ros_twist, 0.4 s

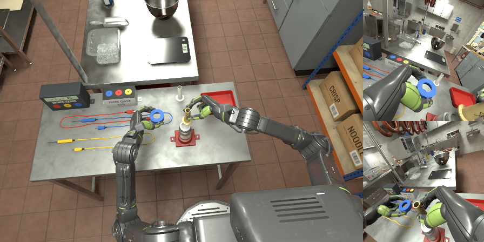R 471 110 228, -5 82 -57, 100 6 0, 15, tips 15 29 125, 24 58 126, 6 60 125, -10 40 62, -21 39 56. L 496 238 172, 39 -71 -58, -87 -49 1, 50, tips 15 -14 124, 24 -78 125, 7 -79 125, -10 -43 55, -22 -42 51. Base. Camera 66 168 995, 44 -3 -90, -10 -99 -1

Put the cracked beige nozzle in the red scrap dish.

right_twist: {linear: {x: 0.133, y: -0.153, z: -0.036}, angular: {x: 0.01, y: 0.00, z: -0.29}}
right_gripper: {position: 0.001}
right_thumb: {thumb_x: 0.000, thumb_y: 0.000, thumb_z: 0.000}
right_index: {index_x: 0.000, index_y: 0.000, index_z: 0.000}
right_middle: {middle_x: 0.000, middle_y: 0.000, middle_z: 0.000}
right_ring: {ring_x: 0.000, ring_y: 0.000, ring_z: -0.004}
right_little: {little_x: -0.002, little_y: 0.000, little_z: -0.004}
left_twist: {linear: {x: 0.000, y: -0.001, z: 0.000}, angular: {x: 0.00, y: 0.00, z: 0.00}}
left_gripper: {position: 0.035}
left_thumb: {thumb_x: 0.000, thumb_y: 0.000, thumb_z: 0.000}
left_index: {index_x: 0.000, index_y: 0.000, index_z: 0.000}
left_middle: {middle_x: 0.000, middle_y: 0.000, middle_z: 0.000}
left_ring: {ring_x: 0.000, ring_y: 0.000, ring_z: 0.000}
left_little: {little_x: 0.000, little_y: 0.000, little_z: 0.000}
cmd_vel: {linear: {x: 0.000, y: 0.000}, angular: {z: 0.000}}
